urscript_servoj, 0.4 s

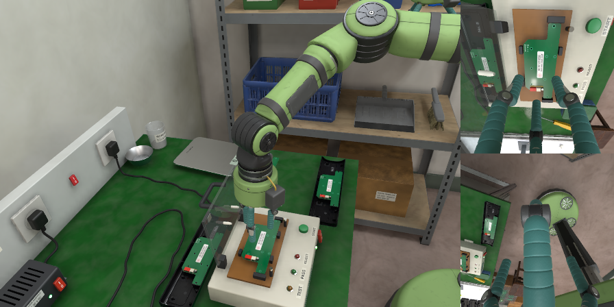R joints 105 11 -81 93 -75 101 -95, 412 26 358, 0 0 -100, 0 -100 0, 102. L joints 99 29 118 71 72 62 -118, 342 638 126, 2 2 -100, -42 -91 -2, 47. Torso joints 747. Camera -75 938 674, 70 -43 -57, -57 -82 -8
servoj([1.8253, 0.1932, -1.4100, 1.6291, -1.3044, 1.7608, -1.6601]) # right
rq_move(0) # right
servoj([1.7267, 0.4994, 2.0590, 1.2371, 1.2497, 1.0807, -2.0598]) # left
rq_move(138) # left
set_torso([0.747])

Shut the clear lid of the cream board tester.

servoj([1.8254, 0.1916, -1.4102, 1.6271, -1.3046, 1.7609, -1.6604]) # right
servoj([1.9479, 0.3199, 1.9514, 1.4390, 1.2827, 1.0557, -2.0976]) # left
rq_move(237) # left
